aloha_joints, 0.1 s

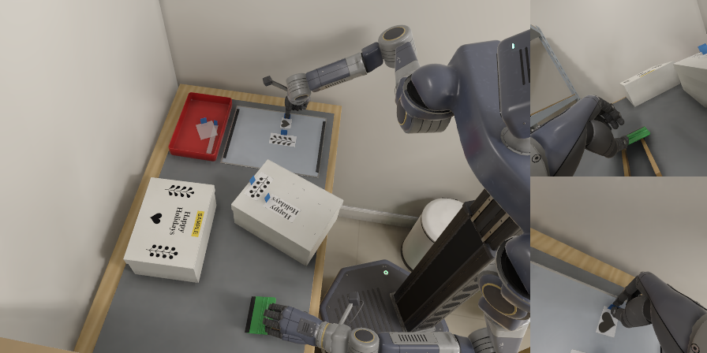R joints 99 76 -115 84 48 -70 125, 287 -611 35, 20 8 -98, -49 -85 -17, 0, tips 15 40 124, 17 52 126, 6 44 70, -9 40 62, -21 40 56. L joints -66 -15 55 99 64 -29 -41, 484 75 82, 40 -45 -80, -77 32 -56, 20, tips 15 -29 125, 21 -64 125, 4 -64 125, -12 -65 122, -27 -67 110. Torso joints 676. Base. Camera 587 379 1209, -12 -53 -84, -98 21 1
[-1.151, -0.264, 0.959, 1.729, 1.113, -0.508, -0.724, 0.21, 0.015, -0.029, 0.125, 0.021, -0.064, 0.125, 0.004, -0.064, 0.125, -0.012, -0.065, 0.122, -0.027, -0.067, 0.110, 1.731, 1.329, -2.013, 1.461, 0.837, -1.226, 2.188, 0.00, 0.015, 0.040, 0.124, 0.017, 0.052, 0.126, 0.006, 0.044, 0.070, -0.009, 0.040, 0.062, -0.021, 0.040, 0.056, 0.676, 0.000, 0.000, 0.000]

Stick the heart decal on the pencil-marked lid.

[-1.151, -0.264, 0.959, 1.729, 1.114, -0.507, -0.724, 0.20, 0.015, -0.030, 0.124, 0.021, -0.064, 0.125, 0.004, -0.064, 0.125, -0.012, -0.065, 0.122, -0.027, -0.066, 0.110, 1.735, 1.340, -2.003, 1.476, 0.844, -1.238, 2.185, 0.00, 0.016, 0.048, 0.122, 0.018, 0.044, 0.123, 0.006, 0.044, 0.067, -0.009, 0.040, 0.059, -0.021, 0.040, 0.055, 0.676, 0.000, 0.000, 0.000]
